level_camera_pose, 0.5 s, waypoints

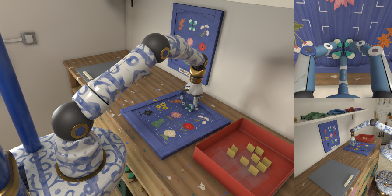R 250 563 829, 0 100 2, -9 -2 100, 33, tips 0 -24 146, 21 12 147, -22 13 147. Base. Camera 593, 2 53 85, 100 -3 0
R563641457500600502491498600033t500500500i500500500m500500500 B500500500

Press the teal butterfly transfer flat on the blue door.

R561642455499600502493498600035t500497501i501500500m500498500
